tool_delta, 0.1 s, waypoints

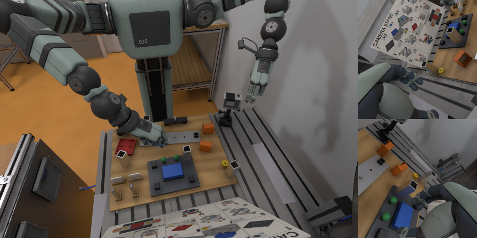R -83 486 324, 0 100 0, 100 0 -6, 40, tips 13 13 104, 20 66 105, 6 66 105, -8 34 55. L 243 410 470, 1 100 -1, 31 1 95, 45, tips 13 -10 104, 20 -68 105, 5 -68 105, -8 -34 56. Base. Camera 635, 0 75 66, 100 0 0

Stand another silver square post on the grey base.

R486416502500500524501t500499500i500500500m500500500r500500500 L499500501500500499499t500500500i500501500m500500500r500500500 B500500500
